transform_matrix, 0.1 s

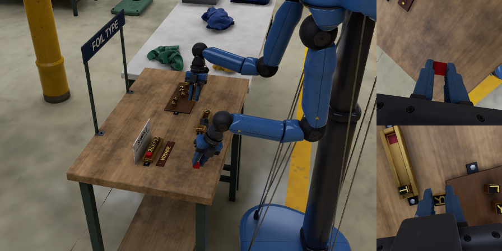R 479 -282 79, 13 38 -92, 95 -32 1, 21. L 452 188 80, 39 -11 -91, -91 -23 -36, 21. Base. Camera 436 1527 1171, 3 -82 -57, -100 -3 -2
right matrix: 0.291 0.948 0.132 0.479 0.870 -0.319 0.377 -0.282 0.399 0.005 -0.917 0.079; gripper: 0.021
left matrix: 0.169 -0.905 0.390 0.452 -0.967 -0.229 -0.114 0.188 0.192 -0.358 -0.914 0.080; gripper: 0.021
base: 0.000 0.000 0.000

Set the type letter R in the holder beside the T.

right matrix: 0.247 0.963 0.111 0.449 0.880 -0.271 0.390 -0.244 0.405 0.001 -0.914 0.078; gripper: 0.012
left matrix: 0.169 -0.905 0.391 0.452 -0.967 -0.229 -0.114 0.188 0.193 -0.359 -0.913 0.080; gripper: 0.000
